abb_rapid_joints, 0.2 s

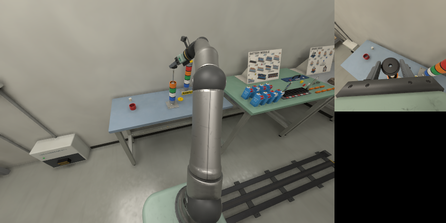R joints 16 34 -10 59 52 65 108, 744 -125 1098, 63 44 -64, 57 -82 -1, 52. Torso joints 380. Base. Camera 12 128 1396, 70 -20 -69, -27 -96 0
MoveAbsJ [16.4,34.5,-9.7,59.0,52.5,65.2,108.5], vmax, fine, tool0;
g_MoveTo 52.5;
Set_torso [379.8];
Set_base [0.0,0.0,0.0];

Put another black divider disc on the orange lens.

MoveAbsJ [16.6,34.4,-9.2,61.7,53.1,63.4,106.3], vmax, fine, tool0;
g_MoveTo 42.6;
